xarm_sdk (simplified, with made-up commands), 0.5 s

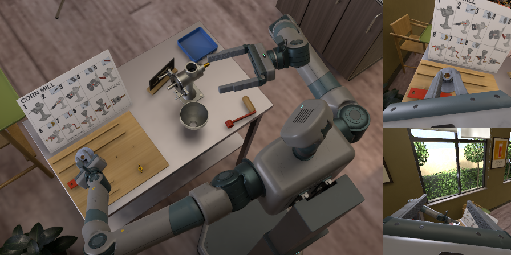R 374 130 681, 28 96 -9, 92 -29 -27, 128. L 571 596 108, 78 2 -62, 28 -90 32, 29. Camera -206 607 1920, 34 -23 -91, -50 -86 4
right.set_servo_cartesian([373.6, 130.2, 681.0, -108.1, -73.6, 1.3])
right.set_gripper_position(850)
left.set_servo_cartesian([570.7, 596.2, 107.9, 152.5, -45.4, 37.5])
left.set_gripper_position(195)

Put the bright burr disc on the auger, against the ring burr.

right.set_servo_cartesian([374.0, 130.3, 680.8, -108.2, -73.6, 1.4])
left.set_servo_cartesian([553.3, 492.3, 128.9, 127.8, -30.7, 52.0])
left.set_gripper_position(2)
